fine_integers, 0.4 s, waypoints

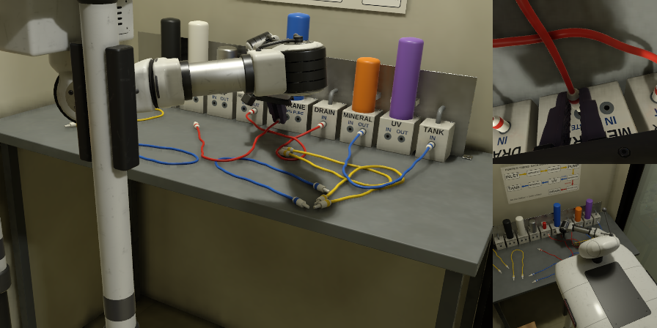R 847 -56 48, 50 0 -87, -1 100 0, 12. Base. Camera -470 -717 479, 81 46 -36, 51 -86 4
84717,-5573,4799,-84,26217,-10,1181,0,0,0

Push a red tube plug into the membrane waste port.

85734,-5562,4799,-93,26219,-7,44,-8,-23,-2
